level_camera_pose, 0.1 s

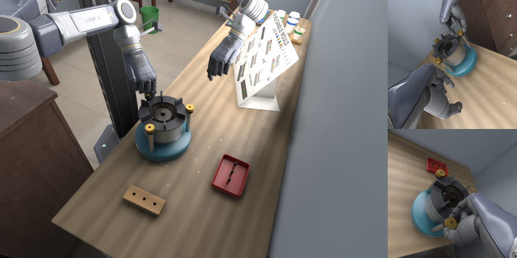R -105 481 536, 0 100 0, 55 0 -83, 11, tips 16 29 124, 16 64 126, 6 45 63, -10 43 55, -22 42 51. L 125 458 637, 0 100 0, 66 0 75, 21, tips 15 -22 125, 15 -72 125, 7 -43 74, -10 -40 66, -21 -39 60. Base. Camera 649, 8 77 63, 100 -10 0
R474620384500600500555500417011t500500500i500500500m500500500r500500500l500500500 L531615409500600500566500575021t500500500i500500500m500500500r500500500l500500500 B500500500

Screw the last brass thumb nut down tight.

R474620384500600500559500419000t500502499i500497499
